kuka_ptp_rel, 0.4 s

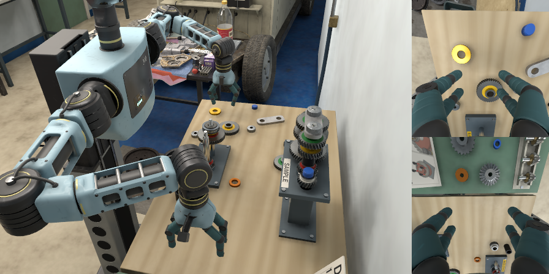R joints 99 94 -98 122 -90 92 32, 362 -389 165, 0 0 -100, -100 5 0, 94, tips 19 -56 131, 19 55 131, -19 55 132, -19 -55 131. L joints 108 100 -123 136 -103 82 35, 308 348 90, 1 -1 -100, 100 -5 1, 61, tips 19 38 131, 19 -39 131, -19 -39 131, -19 39 131. Torso joints 731. Base. Camera 506 -870 828, -18 78 -60, 98 19 -5

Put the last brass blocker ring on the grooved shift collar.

R: PTP_REL {A1 -0.05, A2 -0.22, A3 -0.06, A4 -0.22, A5 -0.01, A6 -0.07, A7 0.00}
R: GRIP(94.4)
L: PTP_REL {A1 -4.28, A2 8.99, A3 -2.04, A4 -0.43, A5 -5.65, A6 -3.97, A7 -7.97}
L: GRIP(61.2)
